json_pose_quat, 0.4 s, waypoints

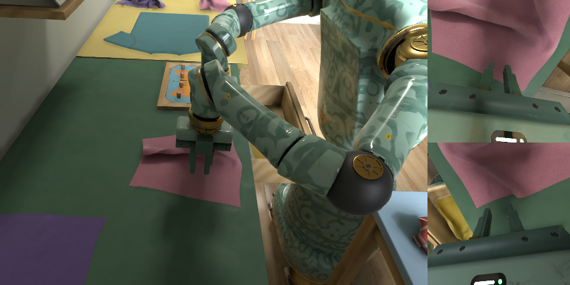R 508 86 807, -1 0 -100, 100 -5 -1, 31. L 546 257 804, 7 0 -100, -100 5 -7, 20. Base. Camera 577 760 1307, -9 -76 -65, -100 7 5
{"right": {"position": [0.508, 0.086, 0.807], "rotation": [0.001, -0.725, -0.688, 0.003], "gripper": 0.031}, "left": {"position": [0.546, 0.257, 0.804], "rotation": [0.025, -0.690, 0.723, -0.023], "gripper": 0.020}, "base": [0.000, 0.000, 0.000]}

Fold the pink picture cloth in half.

{"right": {"position": [0.568, 0.121, 0.795], "rotation": [0.001, -0.725, -0.688, 0.000], "gripper": 0.028}, "left": {"position": [0.605, 0.263, 0.792], "rotation": [-0.001, -0.691, 0.722, 0.006], "gripper": 0.024}}
